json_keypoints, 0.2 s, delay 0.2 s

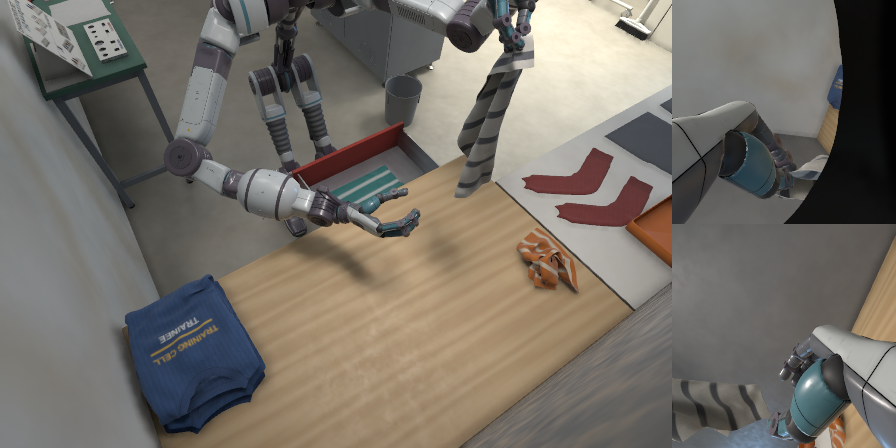R 819 -63 1082, 20 91 36, 98 -18 -9, 50, tips 21 23 153, 30 93 154, 6 93 154. L 845 90 1520, 64 -20 -74, 18 98 -11, 0, tips 20 -48 154, 32 -61 155, 6 -61 155. Base. Camera 1301 -560 1971, -49 28 -83, 50 87 0
{"right": {"points": [795.6, -172.5, 1038.4, 785.1, -57.1, 1085.1, 853.4, -69.3, 1078.7], "thumb": [21.2, 22.9, 153.2], "index": [29.9, 93.0, 154.2], "middle": [5.8, 93.1, 154.3]}, "left": {"points": [768.0, 114.6, 1608.4, 846.7, 100.2, 1518.4, 843.2, 80.7, 1520.7], "thumb": [20.0, -47.6, 153.8], "index": [31.8, -61.0, 154.5], "middle": [6.0, -60.7, 154.7]}, "base": [0.0, 0.0, 0.000]}

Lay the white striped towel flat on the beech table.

{"right": {"points": [819.8, -142.9, 1035.7, 797.1, -37.7, 1099.1, 865.3, -37.9, 1085.7], "thumb": [21.3, 23.1, 153.2]}, "left": {"points": [761.4, 127.2, 1627.9, 837.3, 103.5, 1537.4, 831.4, 84.5, 1539.6], "thumb": [24.5, -78.2, 140.3], "index": [28.1, -41.5, 145.5], "middle": [6.4, -51.3, 149.0]}, "base": [0.1, 0.0, 0.000]}
